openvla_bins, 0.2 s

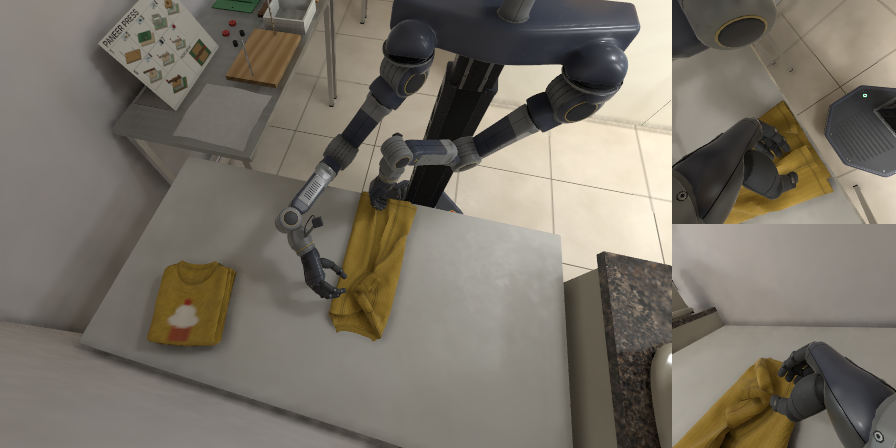R 17 171 885, 77 44 46, -15 82 -55, 29, tips 15 25 125, 21 69 125, 4 69 125, -13 69 122, -28 71 109. L 183 -85 1017, 55 49 68, 81 -11 -57, 31, tips 15 -24 124, 21 -70 126, 4 -70 125, -12 -71 121, -28 -73 109. Base. Camera 943, -3 -44 -90

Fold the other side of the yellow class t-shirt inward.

121 123 122 132 110 136 114 128 123 128 128 133 128 128 133 128 128 133 128 128 133 128 129 126 117 127 109 126 115 128 132 128 128 123 128 128 124 128 128 124 128 128 124 128 128 128 128
